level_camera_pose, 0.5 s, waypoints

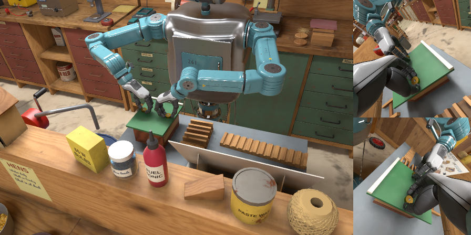R -186 716 924, 0 100 0, 82 0 -57, 25, tips 16 27 124, 24 66 125, 7 66 125. L -80 717 874, 1 100 -1, 94 -1 -33, 20, tips 16 -31 123, 24 -66 125, 6 -66 124. Base. Camera 835, -4 64 77, 100 6 0
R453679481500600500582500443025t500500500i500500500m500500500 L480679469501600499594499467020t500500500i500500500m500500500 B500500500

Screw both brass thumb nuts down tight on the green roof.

R454679481500600499590499456017t500499500i500490501m500492501 L480679469500600500598500480002t503476492i498513497m499512496
